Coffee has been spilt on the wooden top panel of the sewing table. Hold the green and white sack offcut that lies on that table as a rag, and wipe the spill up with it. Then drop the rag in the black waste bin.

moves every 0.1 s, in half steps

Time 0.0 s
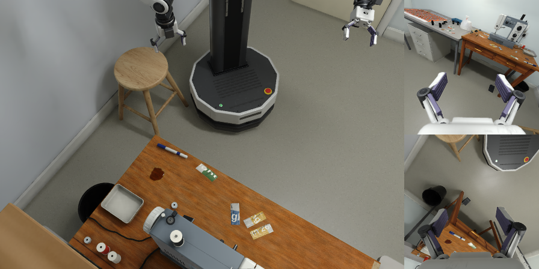C561 R456740482500600500595500532096e395641504 L636738480481528406403480514096e662647522

R499498504 L500498503
R499500504e504498496 L500502503
R499506504e503504497 L501508501e499510499
R499516501e503514497 L501518501e499520499
R499526501e503524497 L500526503e499528499
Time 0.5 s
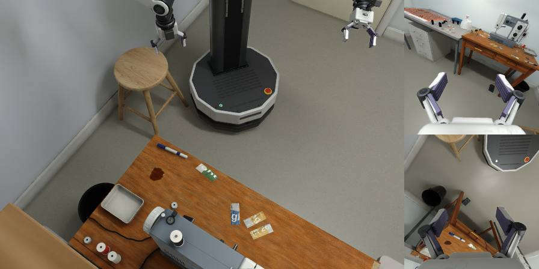C561 R456743482500600500595500532096e395643504 L636741480481528406403480514096e662649522

R500534503e503532497 L500536503e499538499
R500542503e507532490 L500544503e499546499
R500550503e514526478 L501552501e496554496
R500556503e525518466 L501558501e494560495
R500552503e515530481 L501552501e496554496
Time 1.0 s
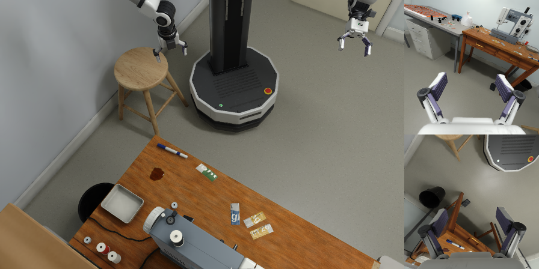C561 R456755482500600500595500532096e397650500 L636754480481528406403480514096e661661521

R499546501e507538490 L500548503e497550497
R497540503e500544500 L500542503e499544499
R499542504e507536493 L499542504e499546499
R500544503e507538493 L500544503e499546499
R500546503e507540493 L501546501e499548499
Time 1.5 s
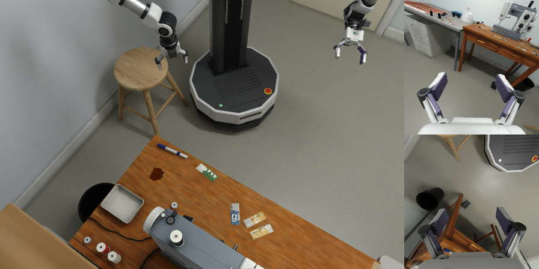C561 R456767482500600500595500532096e398661500 L635765480481528406403480514096e661673521

R499542501e500544500 L501544501e500544500
R500538503e499544501 L500540503e500542500
R500540503e503542497 L500542503e500544500
R499544504e505540494 L500546503e499548499
R499544501e504540496 L501544501e499546499
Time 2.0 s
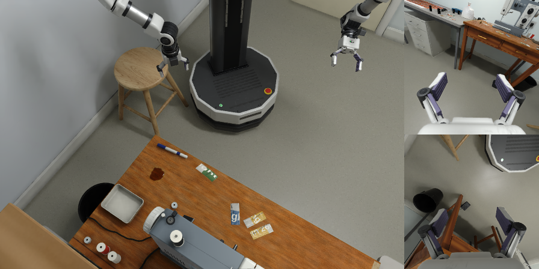C561 R456778482500600500595500532096e398673500 L635777480481528406403480514096e661684521

R499544501e504540496 L501544501e499546499
R500544503e505540494 L500544503e499546499
R500544503e504542496 L500546503e499548499
R500546503e504542496 L500548503e499550499
R499544501e500546500 L501544501e499546499
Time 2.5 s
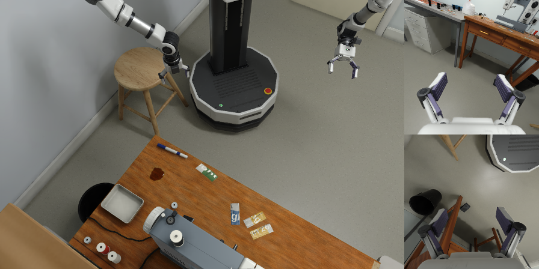C561 R456790482500600500595500532096e398685500 L636789480481528406403480514096e661696521

R499542501e501544499 L501544501e499546499
R499544501e504540496 L500544503e499548499
R499544504e505540494 L500546503e499548499
R500540503e501542499 L501542501e499544499
R500540503e499546501 L501542501e499544499
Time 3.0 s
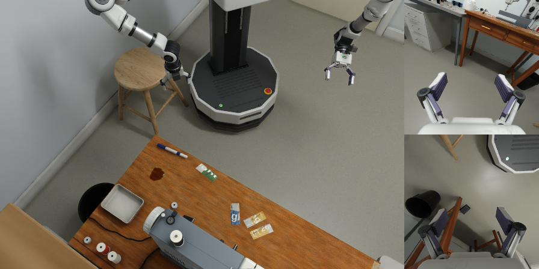C561 R456801482500600500595500532096e398696500 L636800480481528406403480514096e661707521

R499536501e492556512 L500536503e501540501
R497530503e484562523 L500530503e503532503
R500518503e488544516 L500520503e501522501
R499510504e497516503 L500510500
Re504498496 L500504500
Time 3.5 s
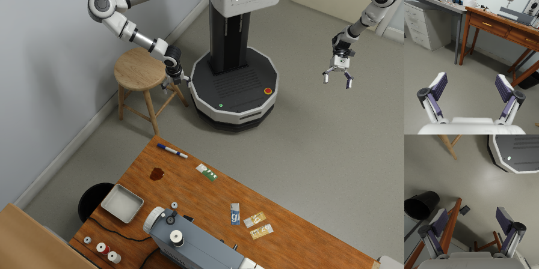C561 R456807482500600500595500532096e395708504 L636805480481528406403480514096e662714522

hold
R499498501
hold
hold
R504492490497504500460
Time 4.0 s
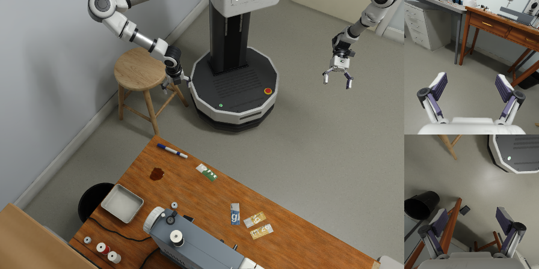C561 R456807482500600500595500532096e395708503 L635806480481528406403480514096e662714522

R508482473494508500460
R517466442490516502460
R525452418487522502466
R532444405486526504500
R533444401485528502500
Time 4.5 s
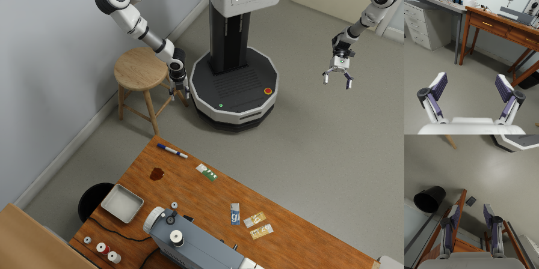C561 R461798464497600492599505515051e414684487 L636806480481528406403480514096e662714522

R533444401485528502500
R532444399483528501500
R532444399483528501500 L500498503
R530448398483528501500
R531452396483528501500
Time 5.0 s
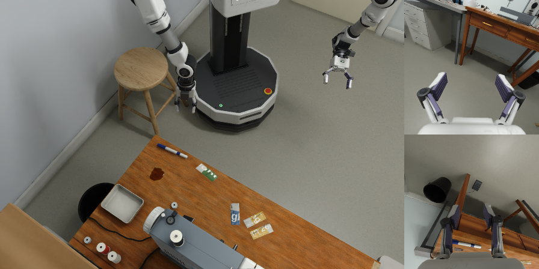C561 R469785438491598480599507490051e443665478 L636806480481528406403480514096e662714522

R533456395483526501500
R533460392483526504500
R533464392483528504500
R532470389483528501500
R532476389483528501500
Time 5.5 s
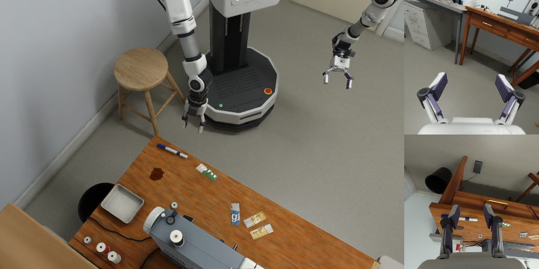C561 R478776411483594471594507466051e467662473 L636806480481528406403480514096e662714522

R531480388483528504500
R532484389483528504500
R532490389482526502500
R532496389482526502500
R527500401485524502500
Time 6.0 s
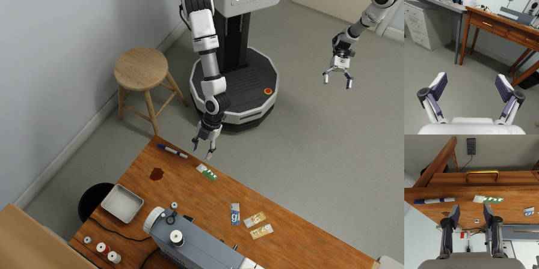C561 R486774383472589464583503444051e486675465 L636806480481528406403480514096e662714522

R524502414487522502500
R515502438490516502500
R507502463492510500500
R499500483
hold
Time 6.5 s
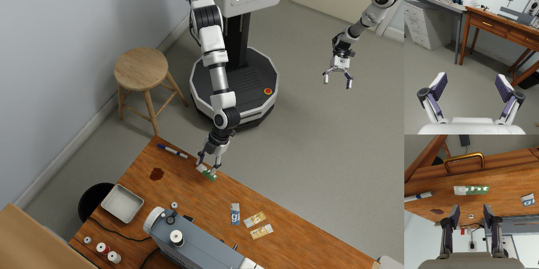C561 R490774371468587462577500436051e492689460 L636806480481528406403480514096e662714522

hold
hold
hold
hold
hold
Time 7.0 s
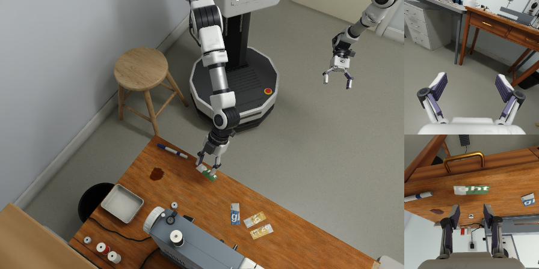C561 R490774371468587462577500436051e492689460 L636806480481528406403480514096e662714522

R497498506
hold
hold
R497498503
hold
